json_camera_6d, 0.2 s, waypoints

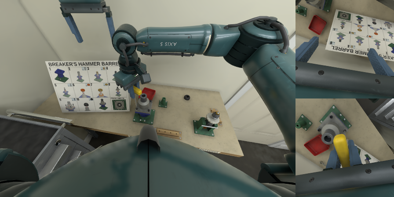R -56 -21 427, 1 64 77, -64 59 -49, 17. L -182 -213 358, 0 64 77, -100 0 0, 110. Base. Head 0 50. Camera 544, 0 -64 -77
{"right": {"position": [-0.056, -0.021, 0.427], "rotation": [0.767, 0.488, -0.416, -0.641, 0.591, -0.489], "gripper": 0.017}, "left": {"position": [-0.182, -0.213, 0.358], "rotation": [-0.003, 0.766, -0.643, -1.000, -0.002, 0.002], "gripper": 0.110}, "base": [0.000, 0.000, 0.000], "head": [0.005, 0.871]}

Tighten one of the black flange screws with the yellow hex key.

{"right": {"position": [-0.057, -0.017, 0.432], "rotation": [0.631, 0.595, -0.498, -0.776, 0.483, -0.406], "gripper": 0.000}, "left": {"position": [-0.182, -0.213, 0.358], "rotation": [-0.003, 0.766, -0.643, -1.000, -0.002, 0.002], "gripper": 0.110}, "base": [0.000, 0.000, 0.000], "head": [0.004, 0.869]}
